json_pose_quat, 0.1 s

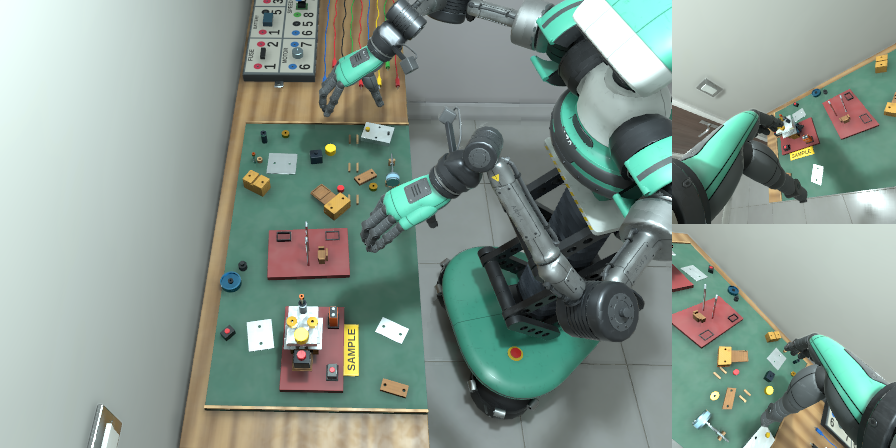R 540 -183 240, 0 0 -100, 100 0 0, 96, tips 15 -12 123, 21 106 124, 4 106 125, -13 107 122, -28 104 102. L 541 186 304, 0 0 -100, -100 0 0, 96, tips 15 12 123, 21 -106 124, 4 -106 125, -13 -107 122, -28 -104 102. Base. Camera 762 731 1157, -11 -56 -82, -98 20 0
{"right": {"position": [0.540, -0.183, 0.240], "rotation": [0.001, -0.709, -0.705, 0.001], "gripper": 0.096, "thumb": [0.015, -0.012, 0.123], "index": [0.021, 0.106, 0.124], "middle": [0.004, 0.106, 0.125], "ring": [-0.013, 0.107, 0.122], "little": [-0.028, 0.104, 0.102]}, "left": {"position": [0.541, 0.186, 0.304], "rotation": [0.003, -0.707, 0.707, 0.000], "gripper": 0.096, "thumb": [0.015, 0.012, 0.123], "index": [0.021, -0.106, 0.124], "middle": [0.004, -0.106, 0.125], "ring": [-0.013, -0.107, 0.122], "little": [-0.028, -0.104, 0.102]}, "base": [0.000, 0.000, 0.000]}

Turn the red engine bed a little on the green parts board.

{"right": {"position": [0.544, -0.178, 0.238], "rotation": [0.001, -0.709, -0.706, 0.004]}, "left": {"position": [0.545, 0.191, 0.301], "rotation": [0.000, -0.707, 0.707, 0.000]}, "base": [0.027, 0.035, -0.056]}
